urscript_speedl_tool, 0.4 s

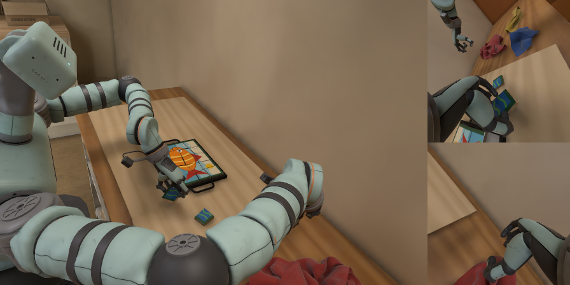R 265 502 468, 0 100 1, 81 0 58, 29, tips 13 11 91, 13 68 91, 5 37 62. L -63 568 592, 0 100 0, -93 0 36, 23, tips 14 -14 91, 14 -62 91, 6 -38 53. Base. Camera 627, 5 54 84, 100 -10 0

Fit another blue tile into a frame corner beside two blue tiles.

speedl(in_tool([0.000, 0.000, 0.000, 0.00, 0.00, 0.00]), a=5) # right
rq_move(160) # right
set_thumb([0.000, 0.000, 0.000]) # right
set_index([0.000, 0.000, 0.000]) # right
set_middle([0.000, 0.000, 0.000]) # right
speedl(in_tool([-0.125, 0.041, 0.002, 0.00, 0.02, -1.19]), a=5) # left
rq_move(230) # left
set_thumb([0.000, 0.000, 0.000]) # left
set_index([0.000, 0.000, 0.000]) # left
set_middle([0.000, 0.000, 0.000]) # left
set_base([0.000, 0.000, 0.000])
